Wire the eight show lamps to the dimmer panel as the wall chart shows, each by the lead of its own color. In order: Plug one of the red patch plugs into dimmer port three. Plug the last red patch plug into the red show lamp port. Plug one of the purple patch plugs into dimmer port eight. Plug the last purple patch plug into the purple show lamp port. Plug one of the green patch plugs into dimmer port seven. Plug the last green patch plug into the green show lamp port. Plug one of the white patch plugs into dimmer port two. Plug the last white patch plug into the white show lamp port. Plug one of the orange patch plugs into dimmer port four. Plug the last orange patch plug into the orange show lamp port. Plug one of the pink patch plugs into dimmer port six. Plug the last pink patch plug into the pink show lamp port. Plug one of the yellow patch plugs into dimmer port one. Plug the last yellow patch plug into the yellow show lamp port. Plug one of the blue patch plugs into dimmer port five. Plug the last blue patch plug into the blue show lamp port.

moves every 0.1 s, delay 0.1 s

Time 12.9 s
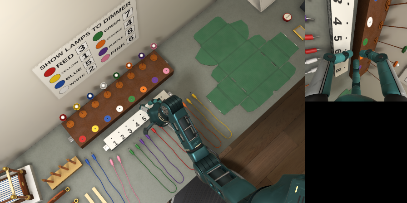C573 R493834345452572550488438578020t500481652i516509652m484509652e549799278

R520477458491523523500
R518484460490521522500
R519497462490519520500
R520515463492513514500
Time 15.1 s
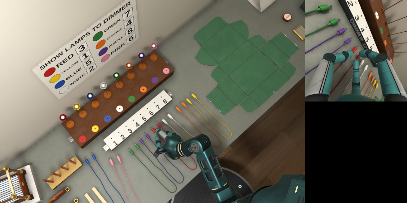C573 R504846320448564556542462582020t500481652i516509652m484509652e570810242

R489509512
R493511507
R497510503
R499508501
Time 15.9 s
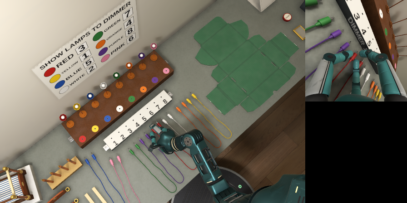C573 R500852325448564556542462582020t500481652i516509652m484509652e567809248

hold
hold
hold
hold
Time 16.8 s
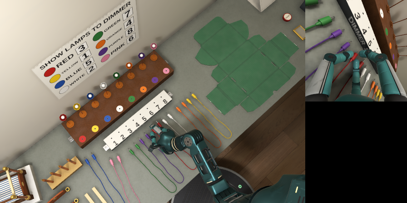C573 R500853325448564556542462582017t500484652i515508652m485508652e567809248

Rt500499500i496498500m502499500
Rt500501500i499500500
Rt500503498i496498497m505497497
Rt500507497i493496495m509495495
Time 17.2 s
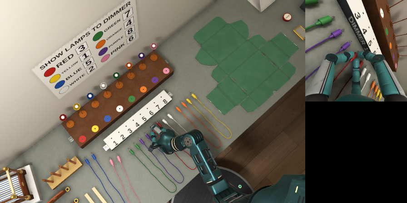C573 R500853325448564556542462582011t500485652i511506652m487507653e567809248

hold
R500501500i496498498
R500500500
R500497500
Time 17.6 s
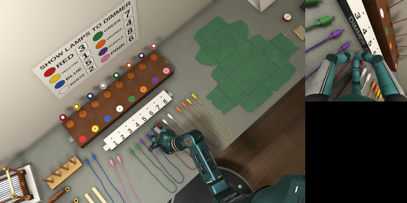C573 R500853325448564556542462582004t500487652i504503648m489506652e567809248

R500493500
R500489500
R499484500
R496474503
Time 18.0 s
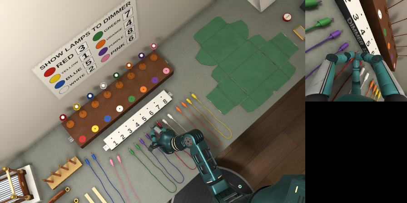C573 R500851325448564556542462582004t500487652i504502648m489506652e567809248

R491467507
R482473515500501500500
R475488519500502500500
R479505516500502500500
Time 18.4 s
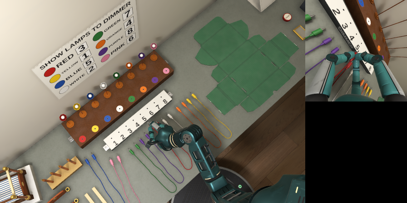C573 R496839328448564557542462582004t500487652i504502648m489506652e565809253

R488517509
R496518503500501500500
R499513500
R500509500
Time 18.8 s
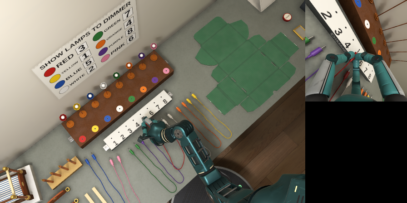C573 R490844333449564558544462581004t500487652i504502648m489506652e561808258

R500508500
R500506500
R500505500
R500505500m506496497
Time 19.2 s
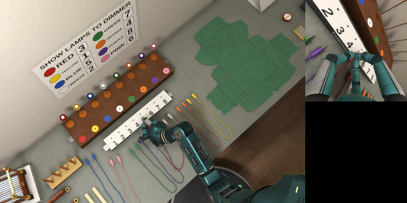C573 R490846333449564558544461581004t500487652i504503648m489506651e561808257

hold
hold
R501506500t500503499m503498499
R501506499t500499500m501500500
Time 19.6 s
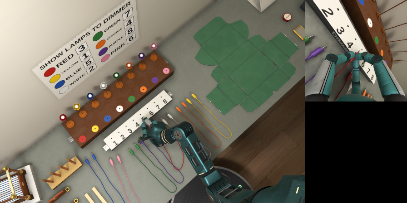C573 R490847333449563558544461581004t500487652i505503648m489506651e561808257

R502508498i501501500m499500500
R502509497t500498500i502501500m498501500
R502511497
R502510498
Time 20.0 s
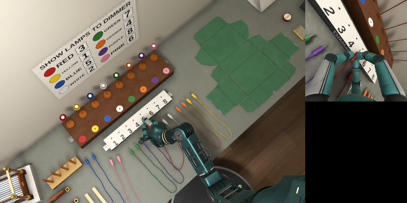C573 R490847332449563558544461581011t500484652i509505649m487507652e562808257

R502509499
Ri495497499
R500508500i493496498
Rt500502500i503502502m501499500
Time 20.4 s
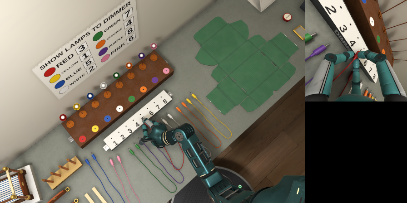C573 R491848332449563559544461581013t500484652i512507650m487508652e562808256

Rt500504500i504502502m503498500
Ri504502502
Rt500504501i501501501m503498501
Rt500504500i500500501m503498500
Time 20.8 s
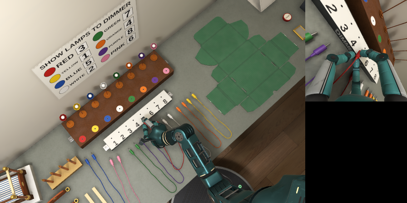C573 R491849332449563558544461581013t500488652i518510652m489506652e562808256

Rt500504500m504498500
Rt500505500i499500500m504497500
Rt500500499m504498500
Rt500502498i495497498m503499498
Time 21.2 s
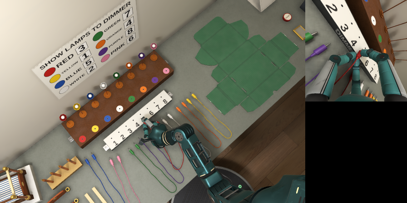C573 R491849331449563558544461581010t500491653i519511653m492504653e562808256

Rt500505496i490494496m507496495
Rt500510495i486492493m510494492
Ri485491493m511494493
Ri486492494
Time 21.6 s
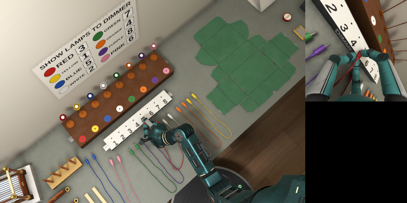C573 R491849332449563558544461581007t500493651i519511652m494503651e562808256

Rm510495494
Rm510495494
Rm510495494
Rm510495494
R500502500t500510494i481489490m514493491
R500499500t500520488i470482480m525487480
R500495500t500528479i460477467m534481466
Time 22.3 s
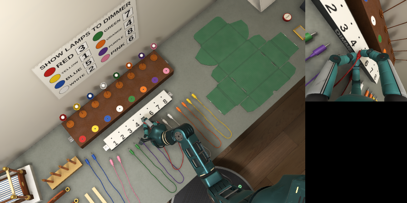C573 R491849332449563558544461581006t500493651i518510652m494503651e562808256

R500491500m534481466
R501488500t500523484i467481475m529484474
R501484500t500519488i472484481m525486480
R499481499498501500500m525486479
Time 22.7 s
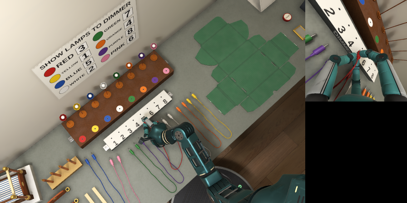C573 R491845332449564558544462581004t500494651i516509652m495503651e562808256

R493477498492506500500
R487474498486512499500t500520487i472483480
R484478498480517499500
R484486497476520498500t500522485i470482478m527485477
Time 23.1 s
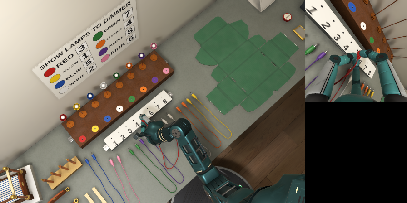C573 R488836331456572554553472580004t500494651i516509652m495503651e559807260

R484492497474522498500t500525483i467481474m530483473
R483493498473523497500t500527480i464479470m533481468
R483495499472523497500t500528479i463478468m534480466
R482497499472523496500
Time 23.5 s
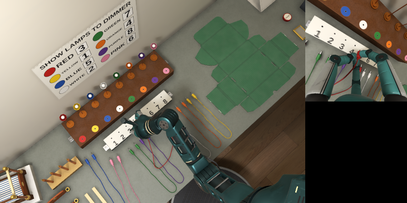C573 R481833329474590535576497565004t500494651i516509652m495503650e550802270

R483500500472523496500
R483501500472523496500
R482504501472522495500
R482507502474521495500
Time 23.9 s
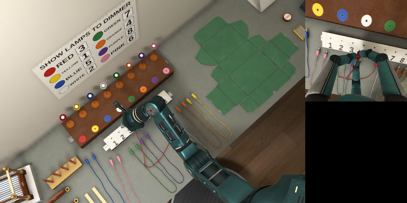C573 R475833328486599502593512534004t500494651i516509652m495503650e540794281

R484510503480517496500
R488512504486511497500
R492510503493506499500
R496507502
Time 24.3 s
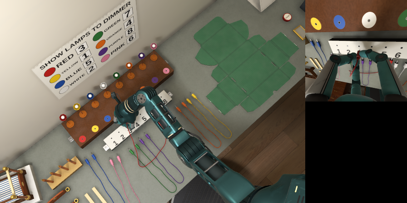C573 R468837329490597478599512511004t500494651i516509652m495503650e533784291

R499504501t500526481i465480471m532482470
Rt500521486i471483479m526485478
Rt500520487i472484480m525486479
hold
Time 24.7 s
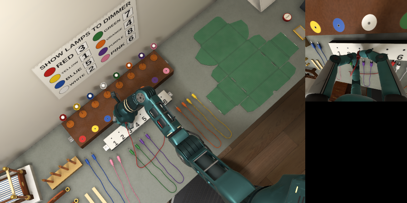C573 R468838329490597478599513509004t500494651i516509652m495503651e532782292

hold
hold
hold
hold
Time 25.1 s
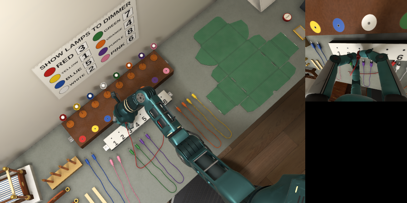C573 R468839329490597478599513510004t500494651i516509652m495503651e532782292

hold
hold
hold
hold
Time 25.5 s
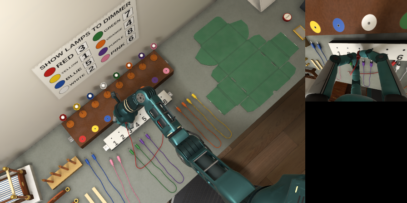C573 R468839329490597478599513510004t500494651i516509652m495503651e532782292

hold
hold
hold
hold
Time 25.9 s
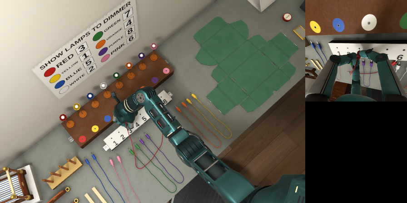C573 R468839329490597478599513510004t500494651i516509652m495503651e532782292

hold
hold
R498503499501500499500
R497507498503500499500
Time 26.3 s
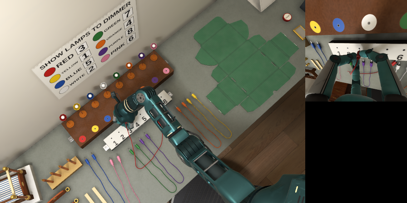C573 R468839329490597478599513510004t500494651i516509652m495503651e532782292

R497507497
R499505497
R500503498
R501503498
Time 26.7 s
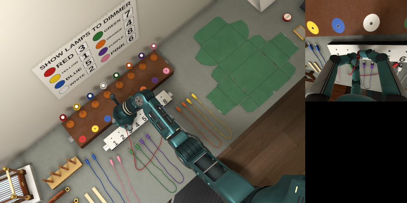C573 R467841328491598481599512510004t500494651i516509652m495503651e532783290

R501502498
R501502499
R500503499
R500503500
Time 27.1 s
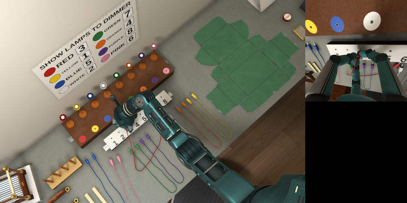C573 R467842328490598481599512510004t500494651i516509652m495503651e532784290

R500503500
R500504501
Rt500522485i470482478m527485477
Rt500525483i467481474m530483473
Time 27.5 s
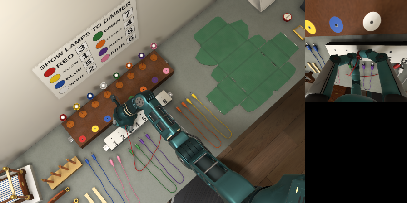C573 R467843328490598481599512510004t500494651i516509652m495503651e532784290

Rt500527480i464479470m533481468
Rt500528479i463478468m534481466
hold
R500505499
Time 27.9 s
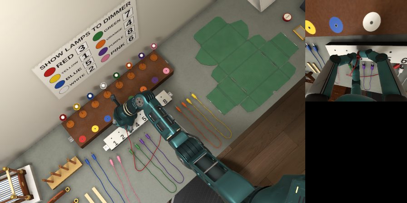C573 R467843328490598481599512510004t500494651i516509652m495503650e532784290

R500508499
R500511499
R499511500
R500513499
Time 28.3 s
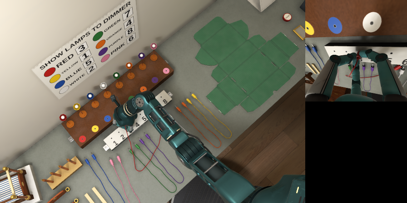C573 R467844328490598481599512510004t500494650i516509652m495503650e532783290

R500514499
R500514499i463479469
R499510500
R500506500
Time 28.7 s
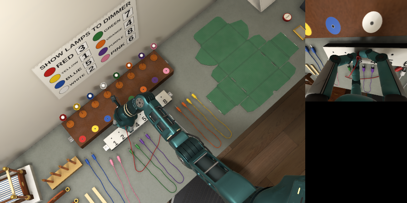C573 R467846328490598481599512510003t500494650i516509651m495503650e531783290

R500502500
R500500500
R499498500
R500497500
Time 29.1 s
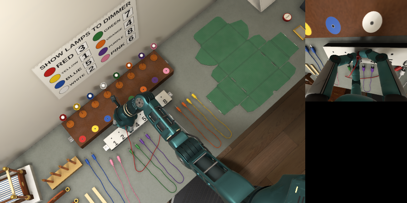C573 R467846328491598481599511510004t500494651i516509651m495503650e532784290

hold
hold
Rt500522485i470483478m527484477
Rt500508496i489494495m510494494
Rt500499500i501500500m499500500
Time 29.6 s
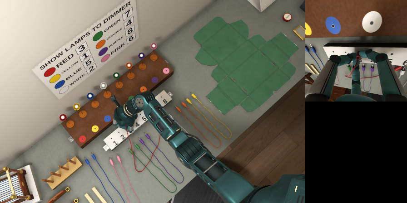C573 R467845328491598481599511510004t500494651i516509652m495503650e532784290

Rt500499500
Rt500498499i501500499m498501499
Rt500498499i500500499
R500500500t500496499i502501499m497502499
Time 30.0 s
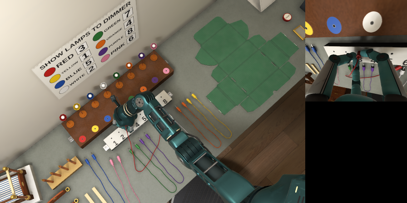C573 R467845328490598481599512510009t500492651i519511653m493504651e532784290

Rt500497500i503502499m497502500
Ri502501500
Rt500496501i500500501m496503501
Rt500495502i498499501m495503502
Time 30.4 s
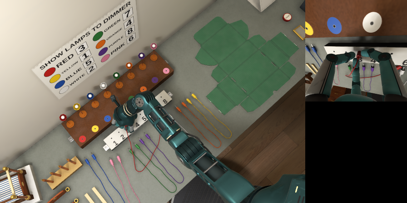C573 R467845328490598481599512510015t500488650i521512651m490506650e532784290

R500498500t500495502i497498501
R501494500t500496501i497498500
R501487501i496498500m498501501
R503480502
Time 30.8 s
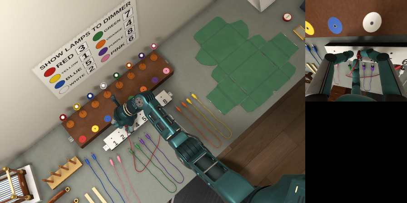C573 R467844328490598481599512510020t500483652i519511653m485508652e532784290

R509469500502499501500
R519463497506497502500
R528470494513491503500
R533483493520486504500
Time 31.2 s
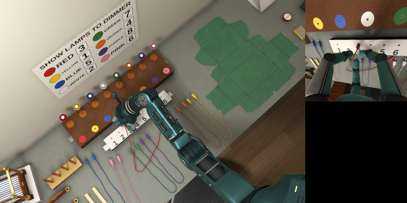C573 R471832328489598485598513512020t500482652i516509653m484509653e535787288

R535494493525482504500
R534501493527481503500
R533506493528480502500
R533508493528480502500
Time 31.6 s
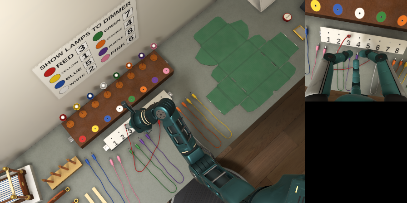C573 R485828326483598514592510538020t500482652i516509653m484509653e546799276

R532510493527480501500
R531512493526480500500
R529514493524481499500
R527515493523482499500
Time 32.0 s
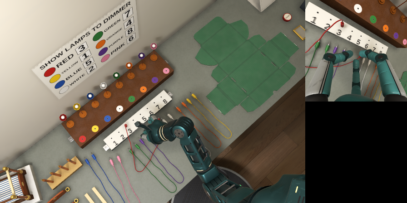C573 R498831325472585544577492563020t500482652i516509653m484509653e560807259

R525517494521484499500
R524519495519485499500
R520520496515488498500
R515519497511491498500
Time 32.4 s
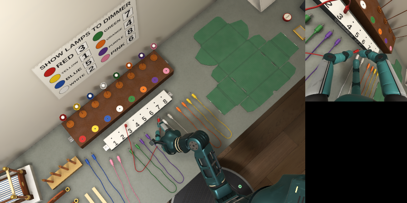C573 R508838322460570560560470574020t500482652i516509653m484509653e570810244

R509516499506495499500
R504512499
R501506500
hold
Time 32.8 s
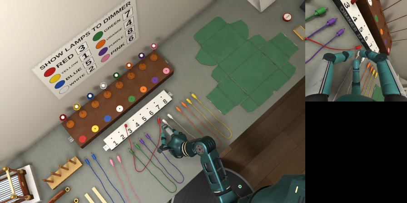C573 R512844322456564563553462576020t500482652i516509653m484509653e572810238

hold
hold
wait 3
R495502507500508500500
R490505515500516500500
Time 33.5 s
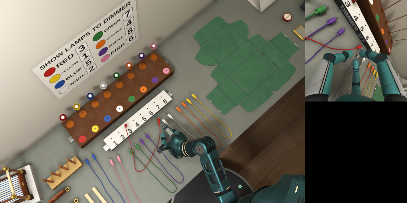C573 R512845322456564563553462576020t500482652i516509653m484509653e572810238

R487506519500520500500
R487506520500520500500
R487506519500520500500
R488506518500519500500
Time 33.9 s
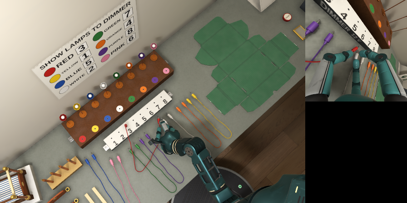C573 R508847329474564572570462560020t500482652i516509653m484509653e571810242

R492508514500512500500
R497510509
R500509504
R500507501
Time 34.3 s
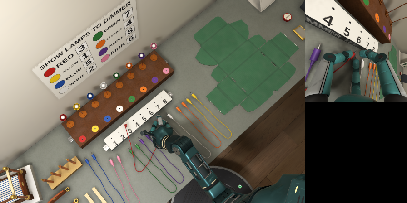C573 R505850335487564576580462546020t500482652i516509653m484509653e567809247

R500506500
R500505500
hold
hold
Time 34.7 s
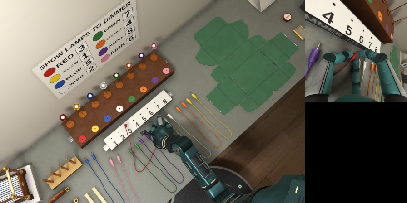C573 R505853336487564576580462546019t500482652i516509653m484509653e567809247

Rt500499501
Rt500501501i497499500m503499500
Rt500504501i496497500m504497500
Rt500504500m505497500
R500501500t500505500i495497500m505497500
R500501500t500502499i498499499m503498498
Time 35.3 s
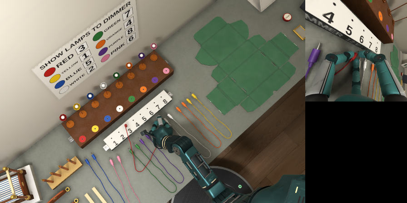C573 R505853336487564576580462546013t500486653i513507653m487507653e567809247

Rt500504498i495497497m507496496
Rt500506496i493496495m509495494
Rt500504498i497498498m506497497
Rt500502499i501501500m504498498
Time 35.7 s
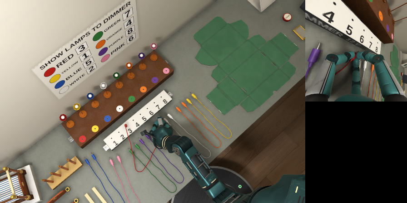C573 R505853335487564576580462546007t500487652i507504650m488507652e567809247

R500498500
R500494500
R500489500
R499482500
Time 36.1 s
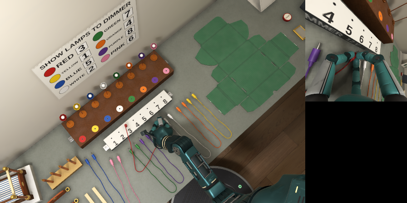C573 R505852335487564576580462547008t500486652i508505650m488507652e567809247

R499467499504500503500
R498451499508500506500
R496443498510499507500
R492441499510498507500
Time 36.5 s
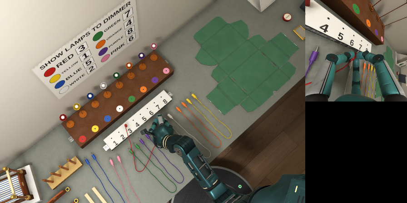C573 R505839335484560579581463545008t500486652i508505650m488507652e568810246

R486443499510497507500t500504498i499499499m505497497
R481445500509496507500i498499499m506497497
R475447501509495507500i499499500m505497497
R470450501508494507500t500502499i501500501m504498498
